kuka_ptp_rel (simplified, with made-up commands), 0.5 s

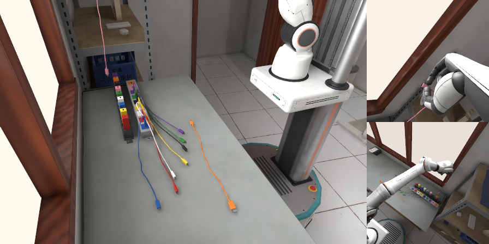R joints 12 25 63 152 -42 -127, 843 -249 520, 35 -30 -89, 73 -50 46, 0, tips 25 52 155, 26 80 156, 9 64 89, -15 61 79, -32 59 72. Torso joints 566. Base. Camera 825 821 651, -25 -76 -61, -95 31 0

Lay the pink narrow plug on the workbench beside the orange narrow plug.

PTP_REL {A1 1.02, A2 -11.37, A3 14.27, A4 -1.20, A5 -0.52, A6 2.79}
GRIP(0.4)
SET_thumb({thumb_x -0.2, thumb_y 4.1, thumb_z -1.5})
SET_index({index_x 1.2, index_y -4.3, index_z -0.9})
